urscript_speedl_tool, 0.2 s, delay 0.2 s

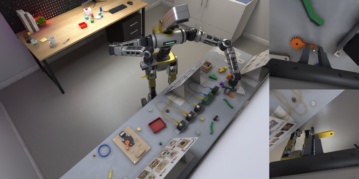R 58 956 918, 0 100 0, -95 0 -32, 4. L 769 1282 962, 0 100 0, -88 0 47, 24. Base. Camera 1303, -4 78 63, 100 5 0

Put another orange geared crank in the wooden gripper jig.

speedl(in_tool([0.000, 0.000, 0.000, 0.00, 0.00, 0.00]), a=5) # right
rq_move(255) # right
speedl(in_tool([0.000, 0.000, 0.000, 0.00, 0.00, 0.00]), a=5) # left
rq_move(255) # left
set_base([0.000, 0.000, 0.00])
